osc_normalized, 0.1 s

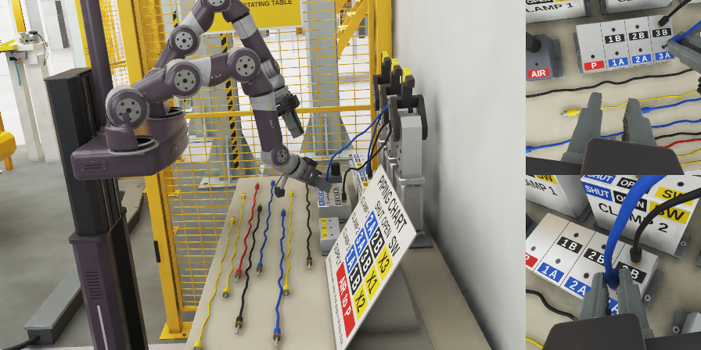R 561 48 113, 62 46 -64, 59 -81 -1, 13. L 487 194 252, 37 -14 -92, -32 -95 1, 25. Base. Camera 521 -1586 702, -8 95 -31, 99 6 -8

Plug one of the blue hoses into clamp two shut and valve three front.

[-0.001, 0.000, -0.021, 0.000, 0.000, 0.000, 1.00, 0.000, 0.000, 0.000, 0.000, 0.000, 0.000, 0.48, 0.000, 0.000, 0.000]
